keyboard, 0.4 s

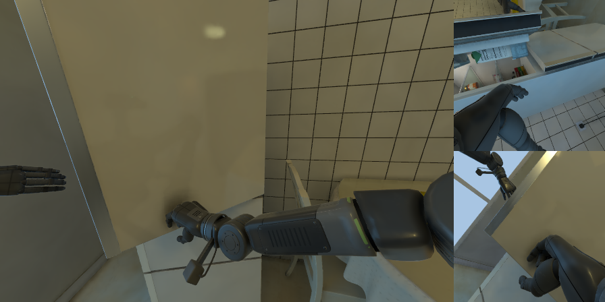R -162 340 364, -53 76 37, -63 -65 44, 19, tips 15 23 124, 15 69 125, 6 43 74, -10 40 66, -22 39 59. L -583 226 430, -17 52 84, -98 -3 -18, 96, tips 15 17 120, 21 -110 122, 4 -111 123, -13 -111 119, -28 -109 99. Base. Head 19 9. Camera 1313, -1 30 95, 100 5 0

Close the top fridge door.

R> a15 f5 w32 i1 e1 j2 index 1 0 0
